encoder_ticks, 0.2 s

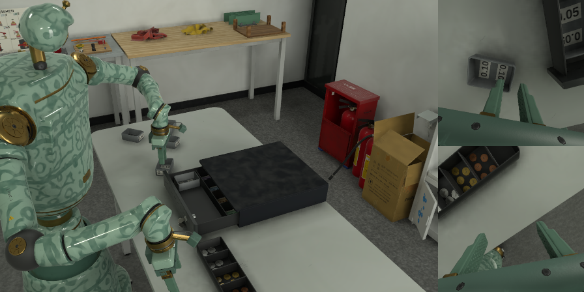R joints 45 48 -29 92 92 -114 49, 539 -382 887, 21 3 -98, 16 -99 0, 80. L joints 55 60 -72 128 94 -105 99, 352 249 831, 0 1 -100, 0 -100 -1, 24. Torso joints 309. Base. Camera 734 -1100 1713, -10 85 -51, 99 12 0
2563,2600,1723,3095,3100,751,2602,80,2671,2728,1229,3500,3122,849,3171,24,309,0,0,2048

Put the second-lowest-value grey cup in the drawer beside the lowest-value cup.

2563,2599,1723,3095,3100,751,2602,79,2655,2719,1225,3488,3096,863,3165,24,309,0,0,2048
